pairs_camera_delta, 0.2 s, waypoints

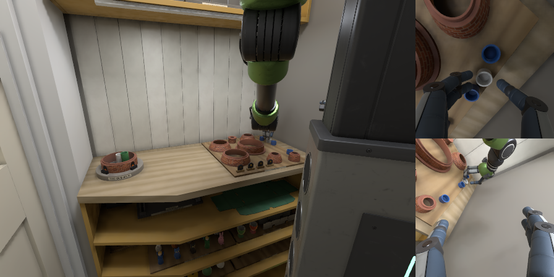R 504 -88 859, -3 3 100, 27 -96 4, 126, tips 0 -75 146, 12 74 147, -12 74 147. L 381 -18 1198, 0 95 31, 67 -23 71, 41, tips 0 30 145, 12 -29 147, -12 -29 147. Base. Camera 1239, 0 -95 -32

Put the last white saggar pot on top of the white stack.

R: position x=+0 y=+0 z=+0 index index_x=+0 index_y=+0 index_z=+0 middle middle_x=+0 middle_y=+0 middle_z=+0 | L: position x=+0 y=+14 z=+5 rotation rx=+0.1 ry=+0.0 rz=+0.0 index index_x=+0 index_y=+0 index_z=+0 middle middle_x=+0 middle_y=+0 middle_z=+0 | base forward=+0 left=+0 turn_left=+0.0
